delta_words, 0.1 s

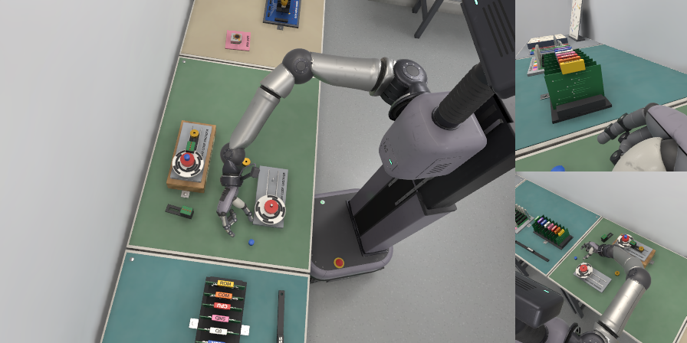R 41 998 296, 55 57 -61, -74 0 -67, 37, tips 12 6 104, 12 73 105, 6 37 62, -8 34 55. Base. Camera 1894, 8 90 42, 100 -9 0

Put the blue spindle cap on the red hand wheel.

R left 5 down 12 near 6 ccw 3 close 1t500500500i500500500m500500500r500500500
